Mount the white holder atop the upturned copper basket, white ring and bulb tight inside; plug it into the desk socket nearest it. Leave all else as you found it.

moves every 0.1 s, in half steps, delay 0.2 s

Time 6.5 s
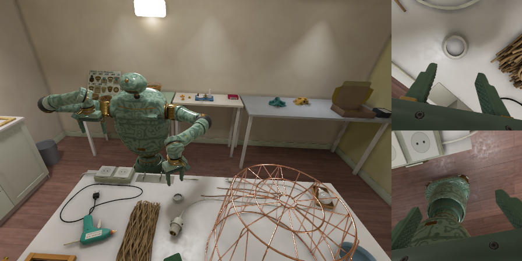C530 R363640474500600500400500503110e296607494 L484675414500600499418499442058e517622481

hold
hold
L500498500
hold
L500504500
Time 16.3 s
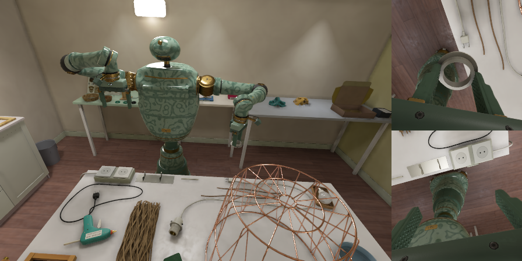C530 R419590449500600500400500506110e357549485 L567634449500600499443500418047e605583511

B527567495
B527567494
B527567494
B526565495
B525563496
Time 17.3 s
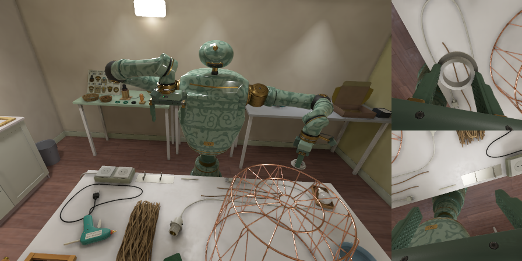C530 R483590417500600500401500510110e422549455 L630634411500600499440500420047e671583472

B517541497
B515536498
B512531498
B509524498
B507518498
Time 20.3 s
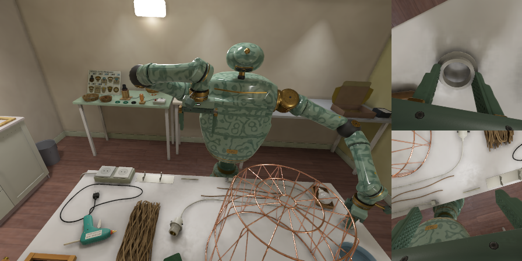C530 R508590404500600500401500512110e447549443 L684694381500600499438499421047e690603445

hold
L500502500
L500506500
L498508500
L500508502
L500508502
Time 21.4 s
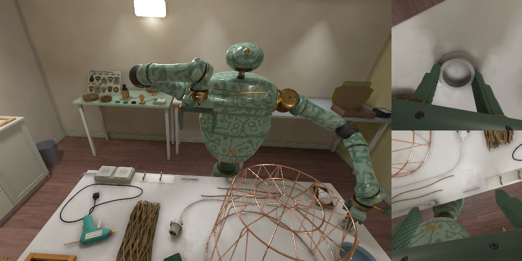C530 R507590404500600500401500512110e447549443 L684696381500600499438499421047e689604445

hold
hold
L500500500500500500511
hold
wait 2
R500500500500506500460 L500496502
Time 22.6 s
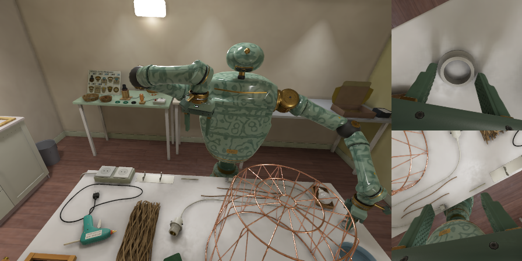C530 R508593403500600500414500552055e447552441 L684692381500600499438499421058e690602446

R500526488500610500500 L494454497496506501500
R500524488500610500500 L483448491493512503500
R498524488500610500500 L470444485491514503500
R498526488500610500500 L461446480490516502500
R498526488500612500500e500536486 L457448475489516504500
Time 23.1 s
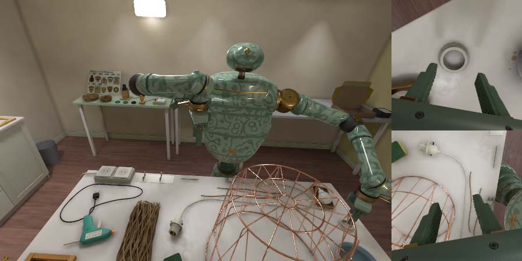C530 R508600399500600500501500600048e447559438 L681679380499600495433495425058e693596449

R500524488500610500500 L453452475491516505500
R500524488500610500500 L454452473490516502472
R500526488500610502500 L452454470490518502500
R500526490502606500500 L452456470489518504500
R502526502522572491500 L452458470487520504500
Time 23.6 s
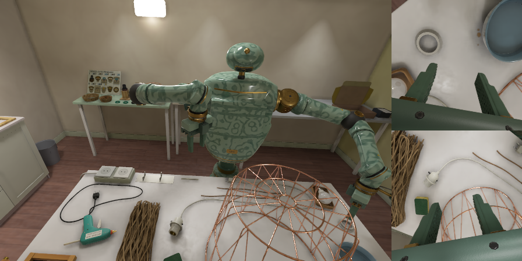C530 R507607395501600500587500549048e447567434 L669665373495599485423487437043e693594448

R504524517542530478500 L454456471488520502500
R505520523551512467500 L452454470488520502500
R507514523552510463500 L452452472489520504500
R507506519548510461500 L457450475490520502500
R510500516547510459500 L459446478490518502500
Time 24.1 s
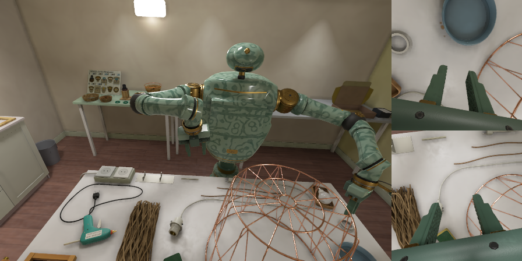C530 R508614398521594529598478501048e447578433 L656653365488596476413478455030e691594444

R510496514545510456500 L458446482491516503500
R509492509543512454500 L458444484492514501500
R507488505541514454500 L460442486492514501500
R508486503541512454500 L461442488494512501500
R506484503541512454500e504562511 L463440490494510501500
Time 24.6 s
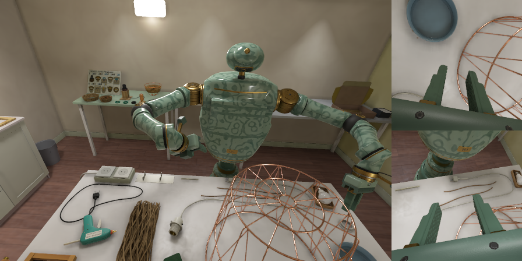C530 R511613401558558558580446475048e446591434 L644638359482594470408474471030e689593439

R504484501539512453500 L463442490496508499500
R504484501539512453500 L463442492496508499500
R502484500541510454500 L463440492496506499500
R500484502544508452500 L462440494498506500500
R500484502541506454500 L462442494498506500500
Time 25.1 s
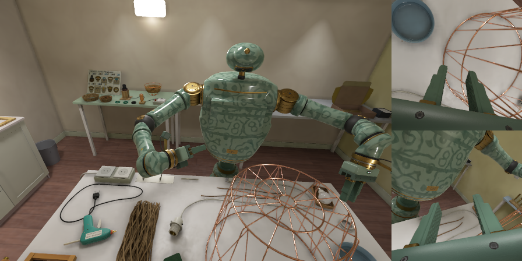C530 R512609402579502561547432443048e448607438 L634622357480592467406473481030e685591432

R498486500543504454500 L463444492
R496488499543504454500 L460442494498502500500
R492490499545502454500 L458444494498504500500
R490492497545500454500 L458448494
R491496495545498454500 L457464489498502498500
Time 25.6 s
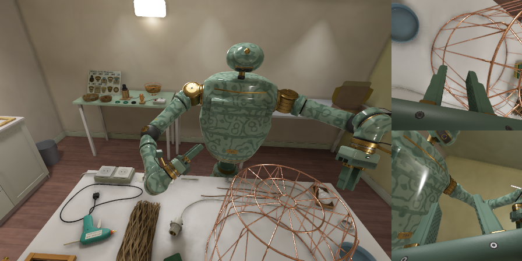C530 R511605401570446546515448416048e452623445 L623606355479592467405473485030e678585422

R489500492545496456500 L459482488
R487504490545496456500 L475496492498500498500
R486508488545496456500 L492498497
R486514486545496454500
R484520483545496454500
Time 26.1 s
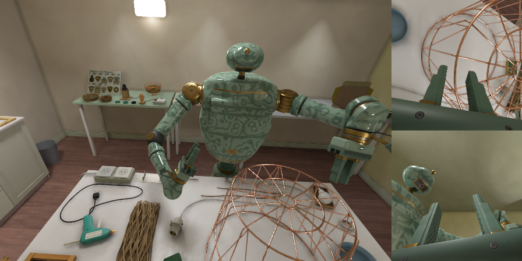C530 R508605399537409515502484401048e456635453 L614600353480592466404475487030e672582416

R483526481547496455500 L500500502
R483532479547496457500
R485538478545496456500e515520520
R487544476545498456500
R487550476547500457500 L500500500
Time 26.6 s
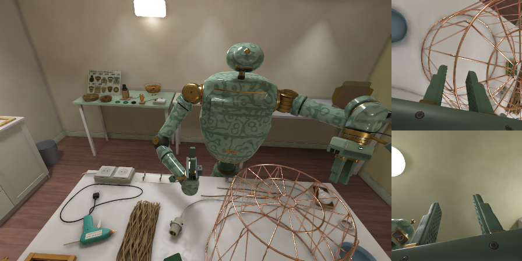C530 R504612394496403474507525404048e461643461 L614600353480592466404474487030e672582417

R487556476545500456500
R489562476545500454500
R489566476547502457500
R491572476547504457500
R493578477547504457500
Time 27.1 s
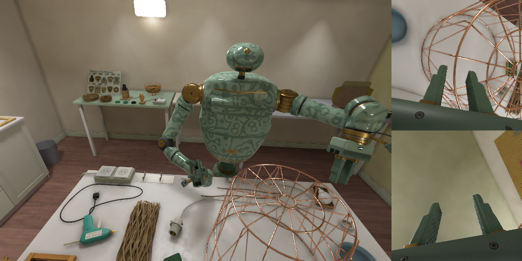C530 R500629387457437435528559424048e468649466 L614600353480592466404474487030e672582417

R495580477547506457500
R497584479547508457500e525508494
R497588481547508457500
R498588484547508457500
R500588488545510456500
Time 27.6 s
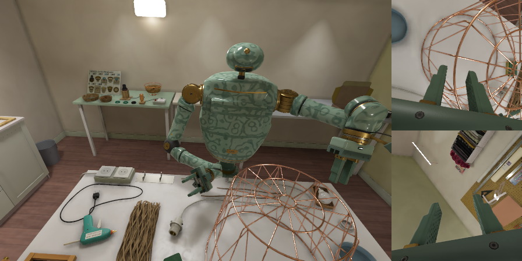C530 R499649381438485423549570448048e475652465 L614600353480592466404474487030e672582417

R501588492543510456500
R507578497539508459500
R508564501532508464500e508496485
R508546503522506473500
R506530501515502480500
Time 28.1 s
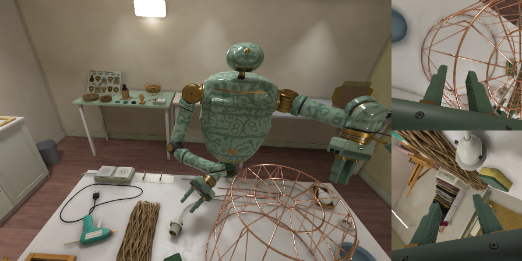C530 R500674379437543435573561469048e480652462 L614600353480592466404474487030e672582417

R504516501510500489500
hold
hold
hold
Le505482505
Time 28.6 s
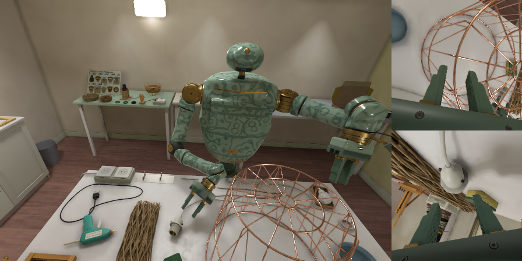C530 R500678379441553440578556473048e480652461 L614600353480592466404474487030e672582417

Le512468512
Le510462512
Le510464512
R500500502e500500498 Le508462513
L500500502e506462513
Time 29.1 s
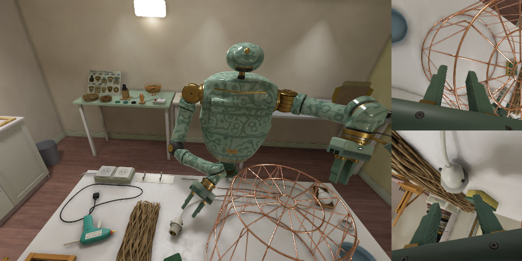C530 R500678379441553439578556473048e480652461 L614600353480592465404475487030e674575419

Le503472509
hold
hold
hold
R489516504495498503500 L495510505500490502500
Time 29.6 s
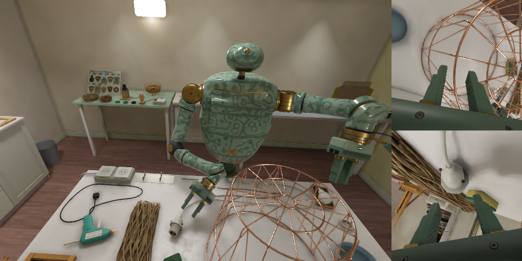C530 R500678379441553439578556473048e480652461 L614600353480592465404475487030e675569421

R477534507493494507500 L492518511500480502500
R473538504493494507500 L490522513500476500500
R474532498493494505500 L493522509500478500500
R477526488 L493522503500486500500
R478520483 L496522499
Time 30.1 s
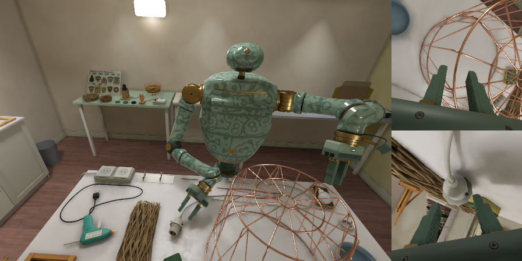C530 R495686379441547434577558473048e476652465 L612604355486592462408474472030e675570421

R479516479 L496520497
R481514479 L497520495
R486510484 L497518493
R490506488 L497516493
R495504493 L497510495
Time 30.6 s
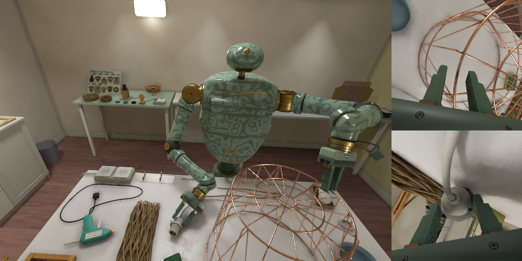C530 R490690374441547434577558473048e475651464 L611610354487592462408474469030e675572420

R496502497 L498504498
hold
hold
R500500500500500500460 L502500500500500500470
R500500500500500500460
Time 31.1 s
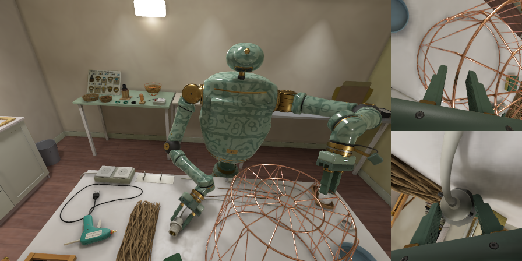C530 R489691373442547434577558474048e474651463 L611612353487592462408474470030e674573419

R502498500500500500461
L500498502
hold
hold
hold
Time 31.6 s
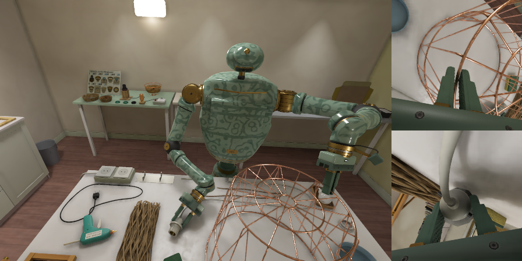C530 R489691373442547434577558474038e475651463 L611612353487592463409474469004e674573419

hold
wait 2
R500478502e490492497 L486484500497502506500
R500456502500498500500e483490495 L473468502495502509500
R502452498498490502500e475490502 L473456504494502513500
R501458492493480505500e469490507 L481454507494504515500
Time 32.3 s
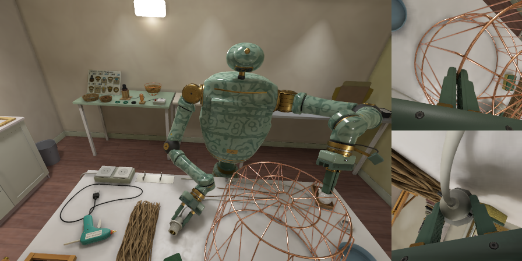C530 R489686373442547434577558474038e473650463 L608609353483591461409471470004e674572419

R505462483491472507500e463486506 L488452510493506517500
R508466477491468509500e459482506 L496452512493506517500
R506466471491466509500 L502450512493506517500
R507466469491464507500 L508450513495506517500
R507468467491464507500 L514450516495508517500
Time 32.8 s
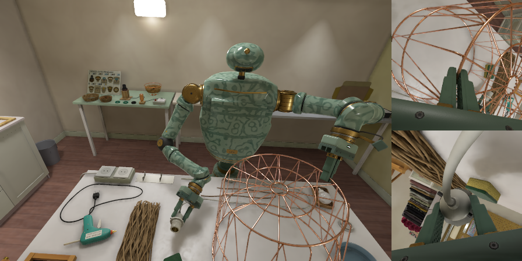C530 R490677368458539418578562490038e463645464 L606597355468585458413456477004e677571423

R507470467491466509500 L520450517495508517500
R507472469493466509500 L521454519496506516500
R504476470493466509500 L523456520496506516500
R502476472491464509500 L523456520496506516500
R504478476490464511500 L522458517498504516500
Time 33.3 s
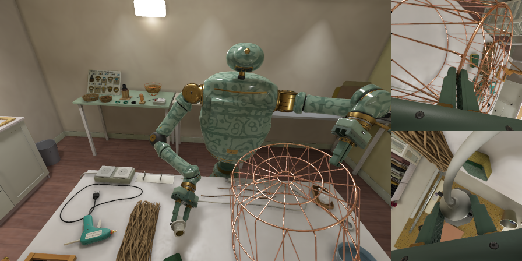C530 R492669358485530406573568510038e453638463 L611585359452578459420443485004e684571430

R505478479490466511500 L520460517498504514500
R505482481491466509500 L518464517498504512500
R502482484490466511500 L516466515496502512500
R504482486490466511500 L514470514496500512500
R506484489488466510500 L510474514499500510500
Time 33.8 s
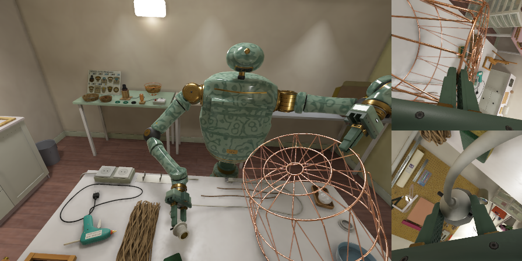C530 R494664353514522403560576526038e447632463 L616575363441570460427433490004e688572436

R507484493488466510500 L508476511499500508500
R509486497488466510500 L507480509499500506500
R507488497486466510500 L505482507497500506500
R504494501488468510500 L503486507497500506500
R505496507488468510500 L503488507
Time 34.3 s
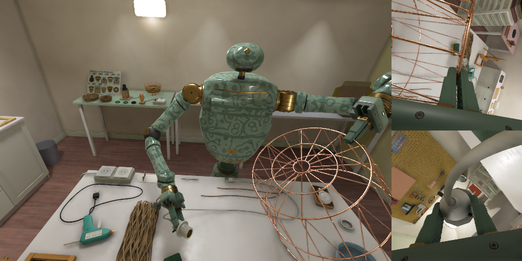C530 R496661350543515411542584534038e451638467 L618570366437566459431428490004e689572439

R509492507485468508500
R509492507485468506500 L500492502500500502500
R511492508485466506500
R513490508485466508500
R515490510485468506500
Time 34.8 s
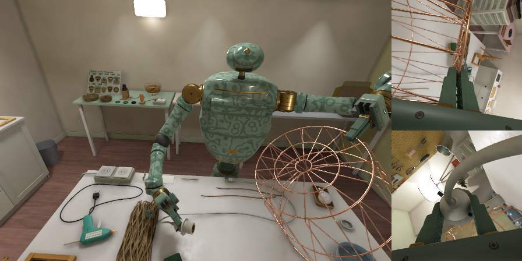C530 R498660352567508426526591533038e460644464 L619569366435565459432427491004e689572439

R514490512485466506500
R514490512485466504500 L499496504
R513492510485468504500
R507496507491480503500
hold
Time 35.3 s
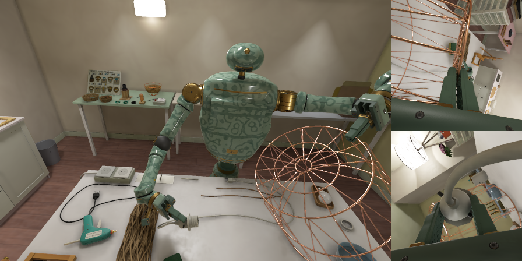C530 R501658354586502449513596526038e463639452 L619569366436565459432427491004e690572440

hold
hold
hold
L502502502
L502508502
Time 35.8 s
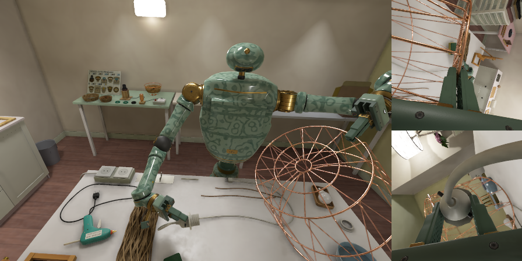C530 R502658355588502452511596525038e463639451 L619569366436565459432427491004e690572440

L501508504
L495506503
L478506499502500498500
L458506494503500494500
L443506491503502492500
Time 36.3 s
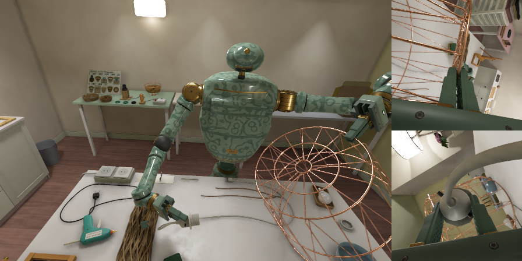C530 R502658355587502452511596525038e463639451 L618570367436564458433427491004e690573439

R500498500 L434508492503502492500
L429512491503502492500
L425514491503502490500
L419518488504502488500e453472448
L415520485504502488500
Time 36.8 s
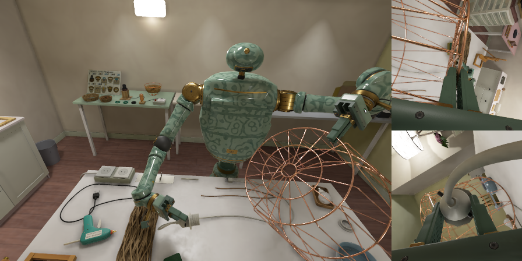C530 R502657355587502452511596525038e463639451 L598570364441570459427432490004e681568428

L411524485504502488500
L411528487504502488500
L409532486504500486500
L407534486504500486500
L405532488502502488500
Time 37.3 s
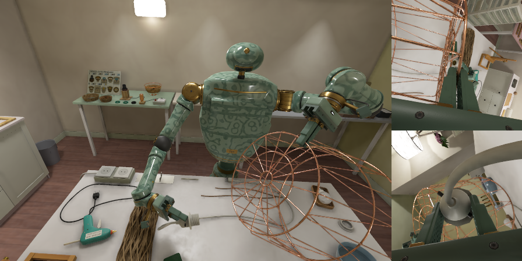C530 R502658355587502452511596525038e464638451 L576575361449576461420441489004e664561414

L404534490501502490500
L406538490501500490500
L411542488501500490500
L413546489502500488500
L417550489502500488500
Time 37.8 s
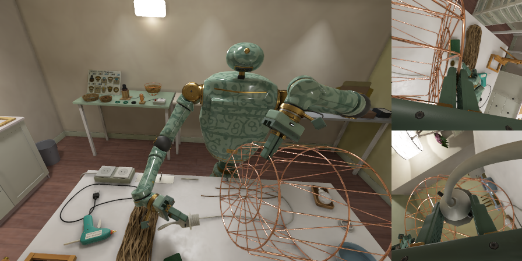C530 R502658355587502452511596526038e464638451 L551585357458582462414450488004e640558404

L420552492501500490500
L424554493501500490500
L429554491501500490500
L434554492501500490500
L440554493499500492500
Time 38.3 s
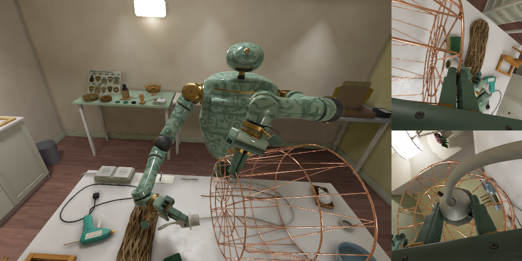C530 R502658355587502452511596526038e464638451 L530600354467587464409461487004e615562400

L444554496499500492500
L452548495501500492500
L458546496501500494500
L462542496499498494500
L470536499499498496500
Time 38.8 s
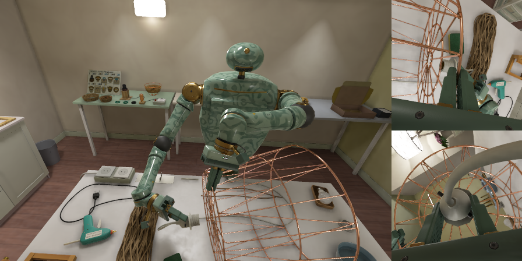C530 R502658355587502452511596526038e464638451 L515614352474590465406469488004e595569402

L484520502500500498500
L496506501
hold
hold
R507504495500498500500e515506492
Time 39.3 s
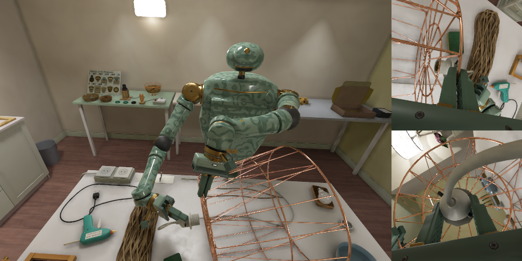C530 R502657355587502452511596525038e464638451 L511618352476591465405470488004e589572405

R515506492e525506484
R520508489500498500500e525502482
R518506491500498500500e521498481
R513504496500498500500e512500488
hold
